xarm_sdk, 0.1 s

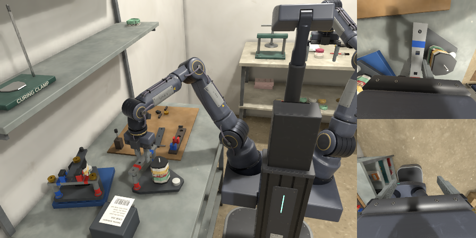R 418 -153 311, 0 0 -100, 0 -100 0, 110. L -197 530 107, 0 0 -100, -14 -99 0, 27. Base. Camera -953 124 799, 81 26 -53, 27 -96 -7
right.set_servo_cartesian([417.8, -152.5, 311.2, 180.0, 0.1, 0.0])
right.set_gripper_position(850)
left.set_servo_cartesian([-197.1, 530.1, 107.4, 179.9, 0.2, -8.2])
left.set_gripper_position(211)
base.move(0.0, 0.0, 0.0)

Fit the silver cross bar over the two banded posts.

right.set_servo_cartesian([417.5, -152.4, 311.4, 180.0, 0.1, 0.0])
left.set_servo_cartesian([-196.9, 530.6, 102.8, 179.9, 0.2, -8.1])
left.set_gripper_position(137)
